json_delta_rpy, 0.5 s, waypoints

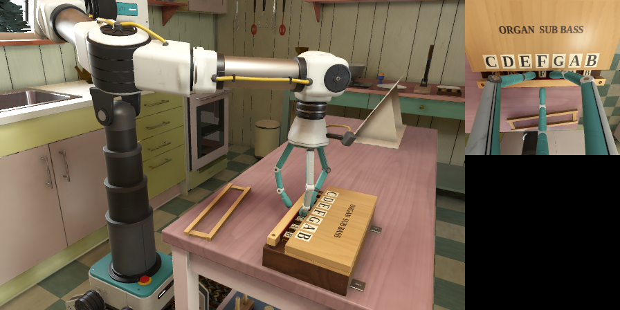R 642 -118 71, -1 -3 -100, -55 -83 3, 37, tips 0 -24 199, 21 12 199, -22 13 200. Base. Camera 804 -779 438, -42 84 -35, 89 45 1

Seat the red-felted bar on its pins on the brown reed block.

{"arm": {"position": {"x": -7.9, "y": 0.8, "z": 20.1}, "rotation": {"roll": 0.7, "pitch": -0.1, "yaw": 0.0}, "thumb": {"thumb_x": 0.0, "thumb_y": -0.1, "thumb_z": 0.0}, "index": {"index_x": 0.4, "index_y": 0.5, "index_z": 0.0}, "middle": {"middle_x": -0.2, "middle_y": -0.1, "middle_z": -0.1}}, "base": {"forward": 0.1, "left": 0.0, "turn_left": 0.0}}
